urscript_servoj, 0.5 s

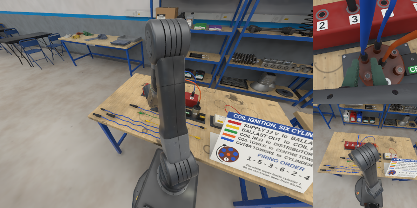R joints -40 33 117 -91 27 129, 502 234 106, 64 -7 -77, -11 -99 -1, 21. Torso joints 453. Base. Head 22 44. Camera -93 31 658, 67 26 -70, 37 -93 0
servoj([-0.6900, 0.5776, 2.0353, -1.5831, 0.4755, 2.2570])
rq_move(206)
set_torso([0.453])
set_base([0.000, 0.000, 0.0000])
set_head([0.3770, 0.7720])

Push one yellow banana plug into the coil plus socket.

servoj([-0.7647, 0.4459, 2.0420, -0.9344, 0.4426, 1.4784])
set_base([0.000, 0.000, 0.0003])
